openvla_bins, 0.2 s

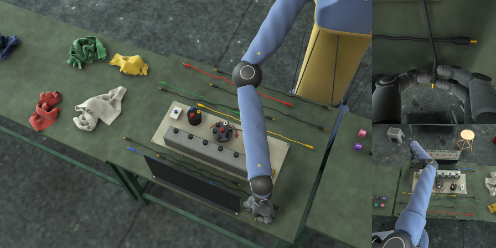R 332 420 1729, 10 54 83, 84 40 -36, 8, tips 0 -16 158, 15 15 160, -15 14 160. Base. Camera 2623, -9 -47 -88

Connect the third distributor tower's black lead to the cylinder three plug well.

124 113 107 126 139 135 0 128 128 128 128 128 128 128 128 128 128 128 128
